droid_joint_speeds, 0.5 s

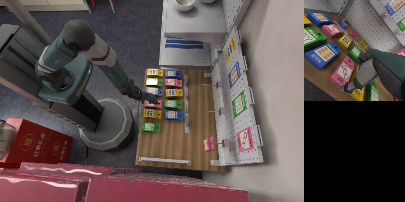R joints -6 45 129 -31 -3, 515 59 54, 1 -3 -100, 99 15 1, 58, tips 15 -4 124, 16 94 127, 7 44 74. Torso joints 650. Base. Camera 679 -317 981, -16 38 -91, 97 22 -7

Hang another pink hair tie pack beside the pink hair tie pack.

[0.00, 0.14, -0.05, -0.10, -0.01, 0.45, 0.000, 0.013, 0.002, 0.000, 0.004, 0.002, 0.000, 0.000, 0.000, 0.000, 0.000, 0.000, 0.000]
